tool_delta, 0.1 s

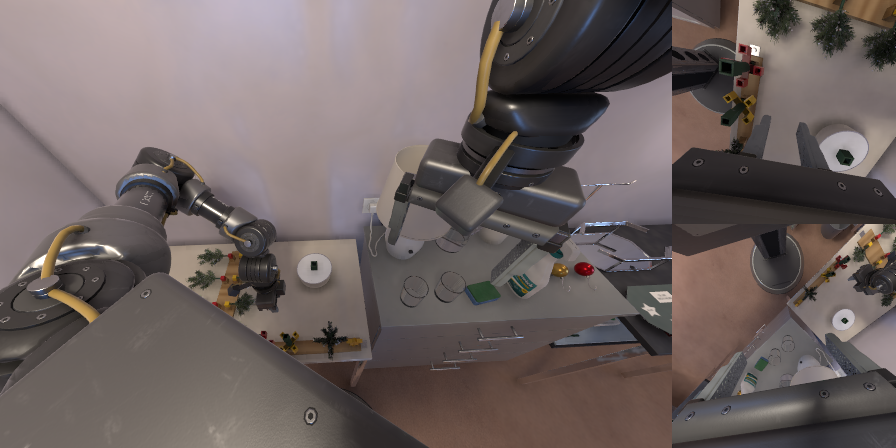R 129 219 155, 0 100 0, -88 0 48, 110. L -191 689 295, 0 100 1, -6 -1 100, 37. Base. Camera 868, 0 74 67, 100 0 0

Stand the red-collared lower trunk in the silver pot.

R500500500 L531446505501500500498 B500500500
